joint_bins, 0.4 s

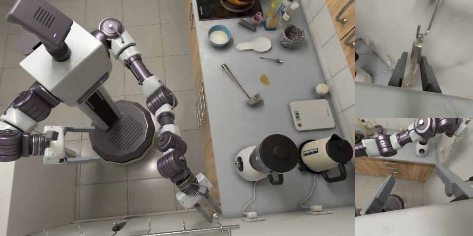R joints 123 72 -54 144 -66 26 -56, 375 -165 1355, 56 64 -53, 82 -50 26, 104. L joints 77 -11 -36 55 -6 -63 35, 827 -84 1294, 92 -14 -35, -17 -98 -6, 31. Torso joints 789. Camera 685 -117 2120, -19 24 -95, 77 64 1

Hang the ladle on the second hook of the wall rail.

128 128 128 128 128 128 128 255 127 128 128 129 128 127 128 118 128
